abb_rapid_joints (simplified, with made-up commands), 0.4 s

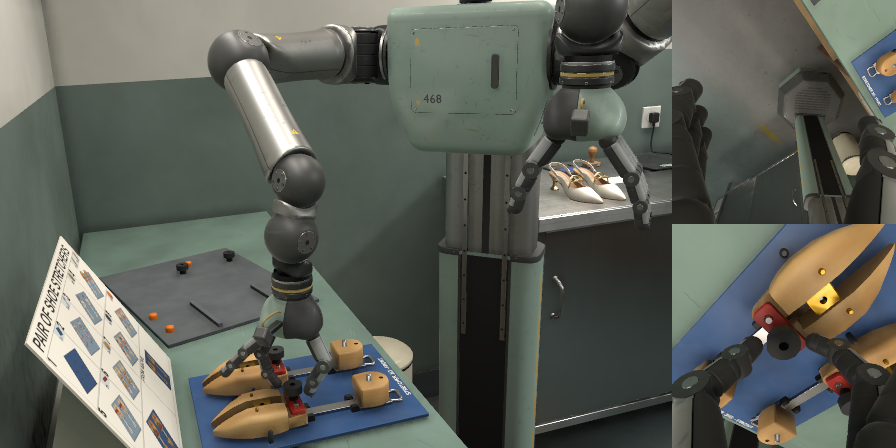R joints 95 13 -128 79 -57 10 -120, 579 -124 920, 1 -6 -100, 12 -99 6, 36, tips 0 -28 145, 23 101 130, 0 26 146, -23 102 129. L joints 138 41 -130 111 -72 30 -117, 498 257 1207, 0 0 -100, 0 -100 0, 126, tips 0 76 145, 23 -74 147, 0 -74 147, -23 -74 147. Torso joints 858. Base. Camera 1325 354 1429, -85 -45 -29, -45 89 -4
T_ROB_R: MoveAbsJ [95.1,12.9,-128.1,78.8,-57.1,9.8,-119.6], v10, fine, tool0;
T_ROB_R: g_MoveTo 36.5;
T_ROB_R: Set_thumb [0.0,-27.8,144.7];
T_ROB_R: Set_index [23.0,101.1,130.3];
T_ROB_R: Set_middle [0.0,26.3,146.1];
T_ROB_R: Set_ring [-23.0,102.3,129.3];
T_ROB_L: MoveAbsJ [137.6,40.5,-129.8,111.0,-72.5,30.0,-117.4], v10, fine, tool0;
T_ROB_L: g_MoveTo 126.1;
T_ROB_L: Set_thumb [0.0,75.7,144.9];
T_ROB_L: Set_index [23.0,-74.0,146.6];
T_ROB_L: Set_middle [0.0,-74.0,146.6];
T_ROB_L: Set_ring [-23.0,-74.0,146.6];
Set_torso [858.3];
Set_base [0.0,0.0,0.0];

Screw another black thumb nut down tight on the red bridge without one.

T_ROB_R: MoveAbsJ [99.3,12.3,-134.7,83.7,-49.3,9.8,-154.3], v80, fine, tool0;
T_ROB_R: g_MoveTo 27.4;
T_ROB_R: Set_thumb [0.0,-22.7,144.7];
T_ROB_R: Set_index [23.0,102.2,129.1];
T_ROB_R: Set_middle [0.0,22.3,146.1];
T_ROB_R: Set_ring [-23.0,102.5,129.1];
T_ROB_L: MoveAbsJ [137.9,40.5,-129.8,110.8,-72.7,30.3,-117.5], v10, fine, tool0;
Set_torso [856.2];
Set_base [0.1,0.1,0.0];
